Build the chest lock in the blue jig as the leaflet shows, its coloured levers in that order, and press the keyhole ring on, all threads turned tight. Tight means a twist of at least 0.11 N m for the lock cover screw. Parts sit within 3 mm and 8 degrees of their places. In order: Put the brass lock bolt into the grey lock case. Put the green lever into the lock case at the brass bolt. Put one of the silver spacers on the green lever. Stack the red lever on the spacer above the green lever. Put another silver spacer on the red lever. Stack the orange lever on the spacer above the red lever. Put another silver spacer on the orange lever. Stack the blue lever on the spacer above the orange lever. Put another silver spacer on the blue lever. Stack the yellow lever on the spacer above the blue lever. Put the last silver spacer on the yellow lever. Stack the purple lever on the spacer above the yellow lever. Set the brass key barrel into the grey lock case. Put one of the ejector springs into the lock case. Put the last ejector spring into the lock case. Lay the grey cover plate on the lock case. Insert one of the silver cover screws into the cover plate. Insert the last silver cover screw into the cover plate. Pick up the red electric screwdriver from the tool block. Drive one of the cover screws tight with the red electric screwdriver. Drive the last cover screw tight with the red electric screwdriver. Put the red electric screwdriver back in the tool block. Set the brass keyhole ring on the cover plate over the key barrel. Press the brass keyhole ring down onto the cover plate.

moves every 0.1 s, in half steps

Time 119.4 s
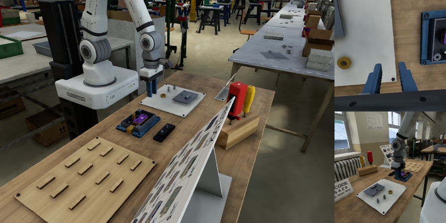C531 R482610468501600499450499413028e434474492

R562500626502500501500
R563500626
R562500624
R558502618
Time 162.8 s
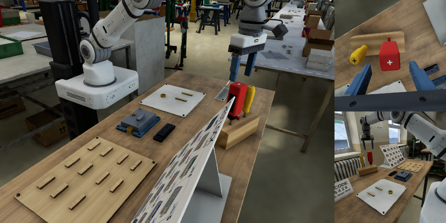C531 R553565407500600500421500439066e477509460

hold
hold
R503518499
R503540499502500501500
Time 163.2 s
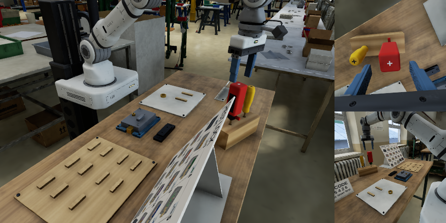C531 R554567406500600500421500439066e477509460

R503568499
R501582498502498501500
R499576502
R499558502
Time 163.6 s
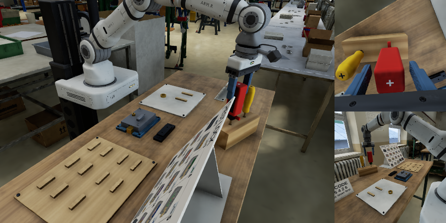C531 R554581406500600502421501438066e478511459

R500530500
hold
hold
R499498502500500500464
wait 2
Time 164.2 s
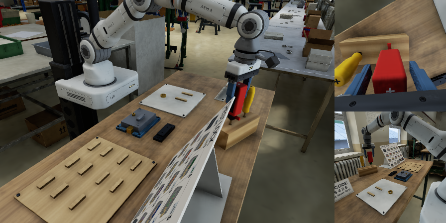C531 R554584406500600502421501438066e478511459

hold
hold
hold
hold
hold
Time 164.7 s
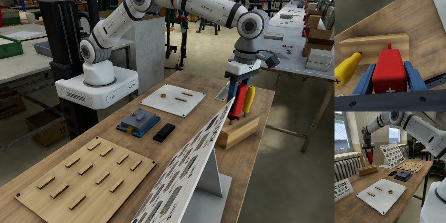C531 R554584406500600502421501438044e478511459

hold
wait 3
R500492500
R500482500
R500462500
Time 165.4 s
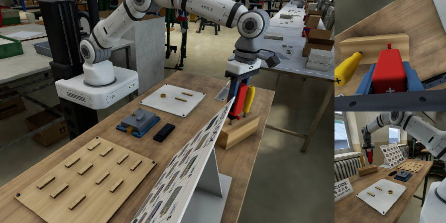C531 R554583406499600502421501438042e478511459

R498442499
R498422499
R491410501
R456424511
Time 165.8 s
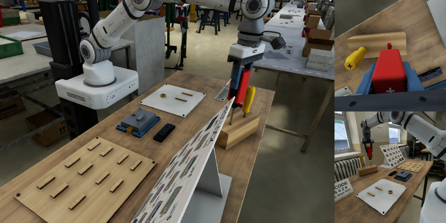C531 R554569406500600502421501438042e477509459

R412450524500496500500
R377476533500490500500
R364490535500484500500
R363500531499478502500
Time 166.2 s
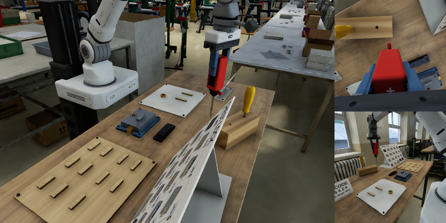C531 R533563412500600501425501434042e459490468

R363504524499474502500
R363506520500472500500
R361508513500472500500
R361508507500474500500
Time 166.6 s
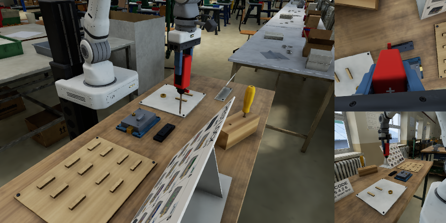C531 R506565417500600501439501421042e440478478

R362510503500476500500
R367512500500482500500
R377514501499488502500
R410520500499494502500
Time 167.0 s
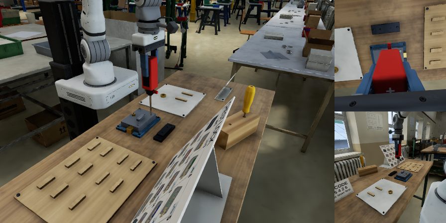C531 R479567418501600500449501414042e425473487

R446524499
R478518497
hold
R498498499
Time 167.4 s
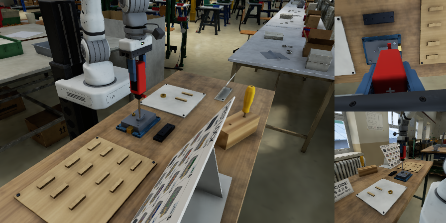C531 R472571418500600500450500413042e423472488

hold
hold
R496504488
R490510478
R490514478
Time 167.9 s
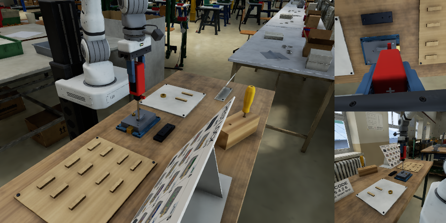C531 R471572416500600500450500413042e424473486

R496512488
R499506497498500499500
R500502500
hold
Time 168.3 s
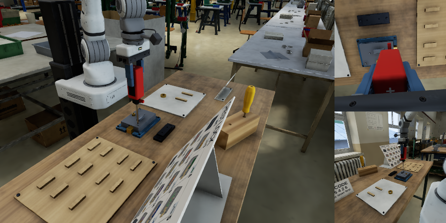C531 R470574414501600500450500413042e424473485

hold
R500500500
R500506500
R499510502
R500512500
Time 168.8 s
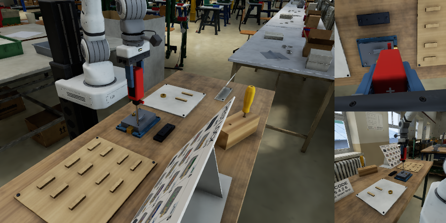C531 R470575415500600500450500413042e425473484

R500512500
hold
hold
hold
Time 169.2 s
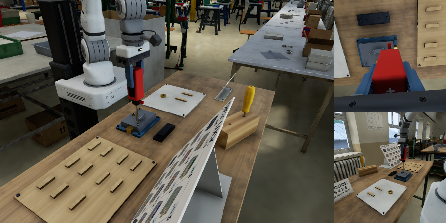C531 R470575415500600500450500413042e425473484

hold
hold
hold
hold
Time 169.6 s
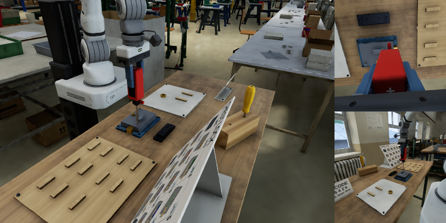C531 R470575415500600500450500413042e425473484

hold
hold
hold
hold
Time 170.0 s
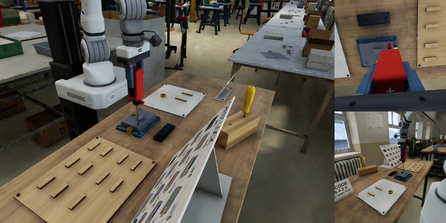C531 R470575415501600500450500413042e425473484

hold
hold
R500510500
hold
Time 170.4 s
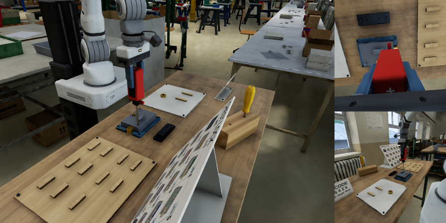C531 R470575415501600500450500413042e425473484

hold
R501510498
hold
hold
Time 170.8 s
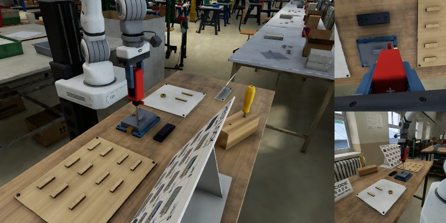C531 R470576415500600500450500413042e425473484

R500510500
hold
R500510500
hold
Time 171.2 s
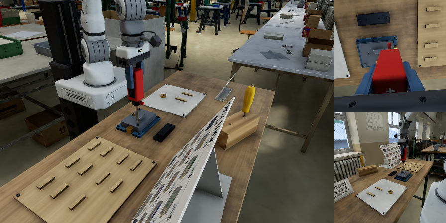C531 R470576415501600500450500413042e425473484

hold
hold
hold
hold
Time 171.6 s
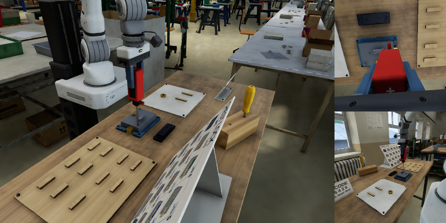C531 R470576415500600500452500412042e425473484

R500512500501504498500
hold
hold
R500506500501494498500
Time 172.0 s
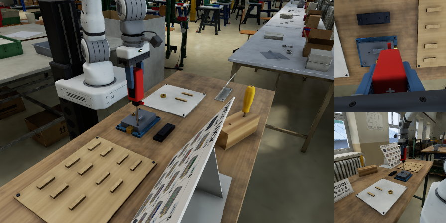C531 R470576415500600500452500412042e425473484

R500498500501484498500
R500492500501484498500
R499484502
R499470515
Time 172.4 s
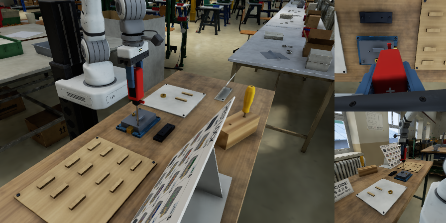C531 R470575415501600500459501409042e424473485

R496462530500502500500
R492470563500506500500
R487486590500512500500
R484496604500514500500
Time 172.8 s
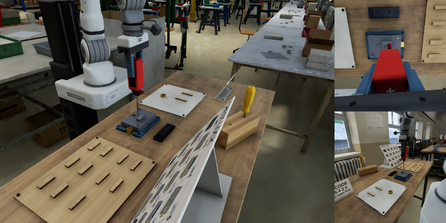C531 R469570426501600500456500410042e418471495

R487500597500512500500
R491504571
R496508545502504501500
R498506520
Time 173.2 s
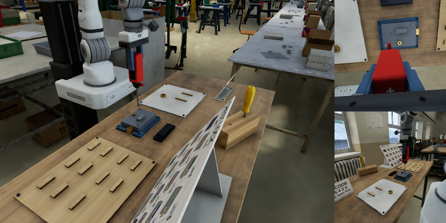C531 R468570441501600500450500413042e411470504

hold
hold
hold
R504506508
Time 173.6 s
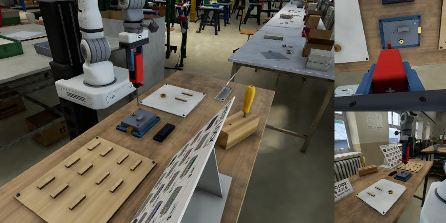C531 R468571442501600500450501413042e411470505

R508512513
R508514513
R504510506
R502506501
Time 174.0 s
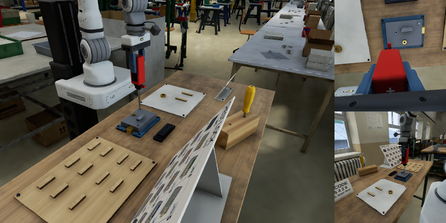C531 R469574444501600500450501413042e412470504

hold
hold
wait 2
R500504500
R500508500
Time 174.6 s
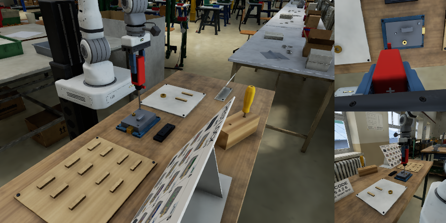C531 R469574444501600500450500413042e412470503

R499512502
R500512500
hold
hold
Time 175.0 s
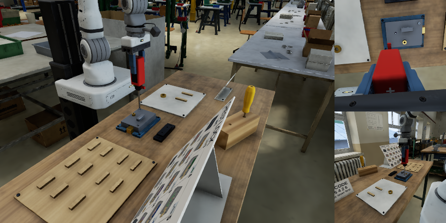C531 R469575444501600500450500413042e413470503

hold
hold
hold
hold
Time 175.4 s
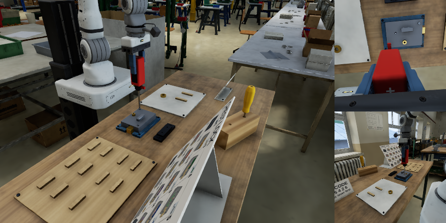C531 R469575444501600500450500413042e413470503

hold
hold
hold
hold
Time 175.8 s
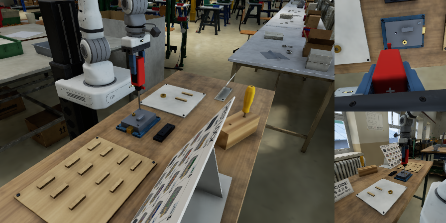C531 R469575444501600500450500413042e413470503

hold
hold
R502510501
hold
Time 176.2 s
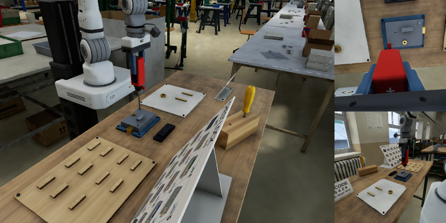C531 R469575444500600500450500413042e413470503

hold
R500510500
hold
R500510500
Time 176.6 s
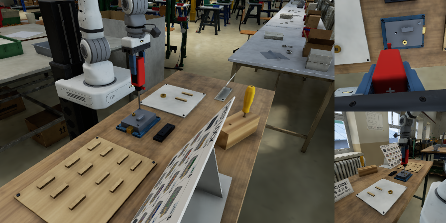C531 R469575444500600500450500413042e413470503

hold
hold
R500510500
hold
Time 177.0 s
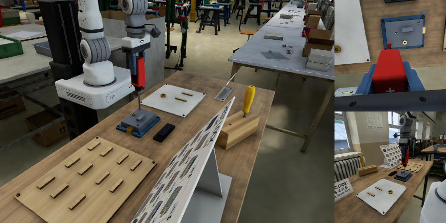C531 R469575444500600500450500413042e413470503

R500510500
hold
hold
hold
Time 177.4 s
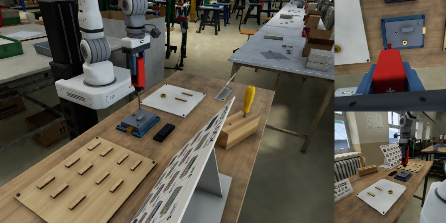C531 R469575444501600500450500413042e413470503

hold
hold
R502510501
hold
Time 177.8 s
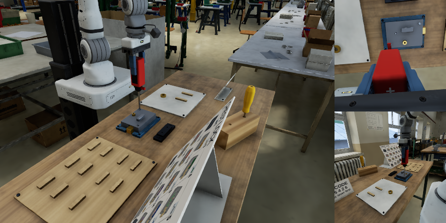C531 R469576444500600500451500413042e413470503

R500510500
R500510500501502498500
hold
hold
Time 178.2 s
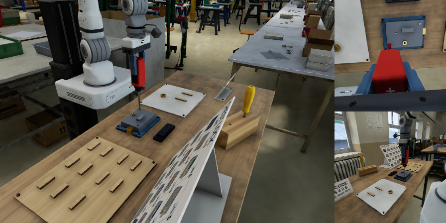C531 R469576444500600500452500412042e413470503

R500504500501494498500
R500498500501486498500
R500492500501486498500
R502482501
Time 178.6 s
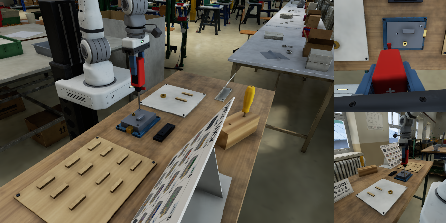C531 R469575444501600500458500409042e413470503

R512458496
R530438487
R569448470500506500500
R605474457500514500500
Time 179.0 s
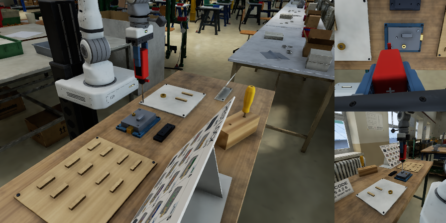C531 R475566441501600500458501409042e414470502

R627492447500522500500
R630494446500526500500
R627492447498528499500
R630494446499530497500
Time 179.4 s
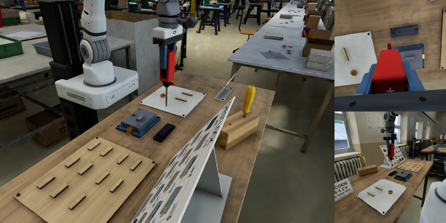C531 R500565430500600500443500418042e432474487

R630494444501530498500
R628494444501530498500
R626496443500528500500
R626498443498526499500
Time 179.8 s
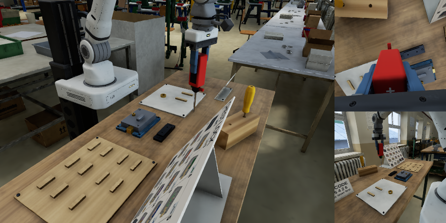C531 R525564418500600501428501431042e452484474

R622498444499520497500
R612498447499512497500
R590498458499506497500
R563498468
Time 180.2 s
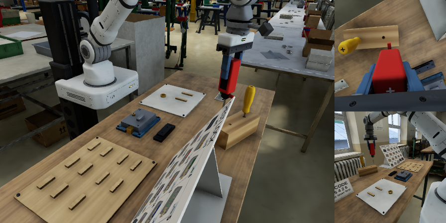C531 R547565408500600500422500438042e471502462

R533496484
hold
R500498500500500500500
hold
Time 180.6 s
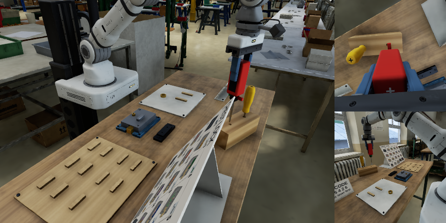C531 R552565405501600500421501438042e475507460

R498498499
R503500503
R510506509
R513514513
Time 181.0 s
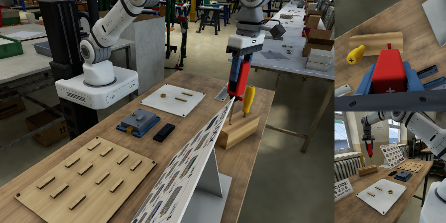C531 R552565406501600500421501438042e475507460

R508520509
R501524503
R500532500
R500544500
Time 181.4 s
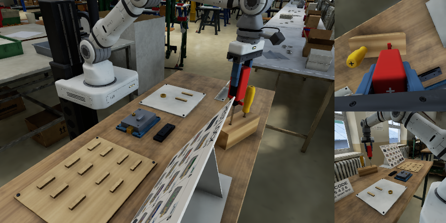C531 R554570407501600500421501438042e476508460

R499556502
R502576501
R503552499
R499526502
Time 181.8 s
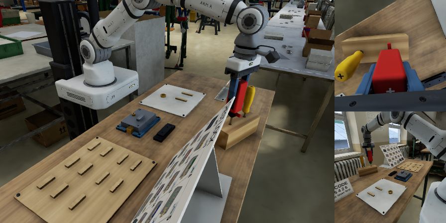C531 R554582407500600500421500438042e477509460

R500512500
R500502500
hold
hold
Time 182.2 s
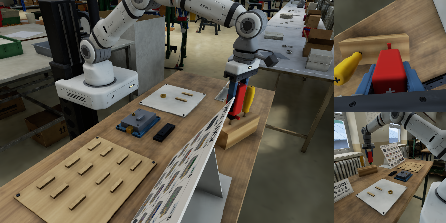C531 R554584407500600500421500438042e477509460

hold
R500498500500500500514
hold
hold
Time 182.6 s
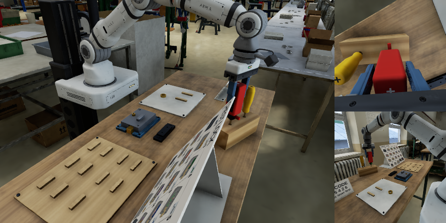C531 R554584407500600500421500438056e477510460

hold
hold
hold
R500478500
R497450501
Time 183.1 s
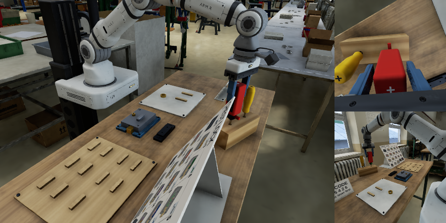C531 R554581407500600500421500438056e477509460

R497410503
R487394513
R460426537500498500500
R427478567500494500500
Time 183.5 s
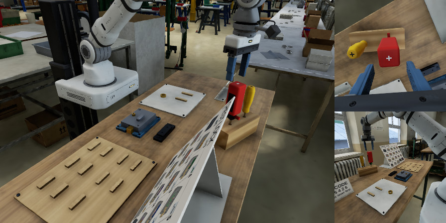C531 R549566412501600500422500438056e473503463

R405514589500490500500
R400528598500488500500
R406540599502484501500
R409548603501482503485
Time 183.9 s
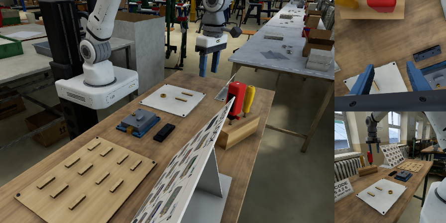C531 R531571431501600500428501430056e456485477

R415554603501482503500
R421558604501482503500
R426564604502482501500
R429566605500480500500
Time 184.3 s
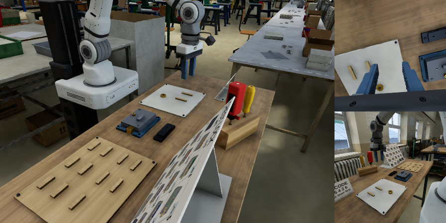C531 R516583452501600500437500422041e444477488

R429568605500482500500
R431568606501482503500
R432570604501484503500
R434570603502486501500
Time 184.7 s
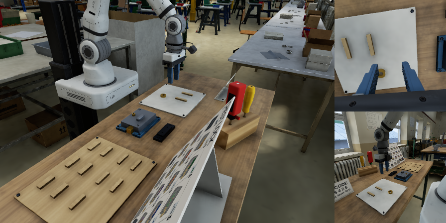C531 R502597474500600499447500415041e438474495

R439576594502490501500
R448584582
R467582554502498501500
R484568528
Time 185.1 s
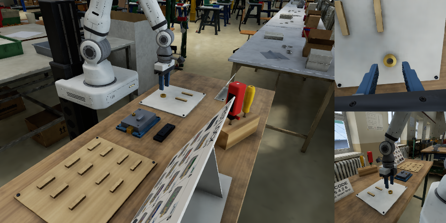C531 R494613488500600500450500413041e442475498

R496540507
R499516502
hold
hold
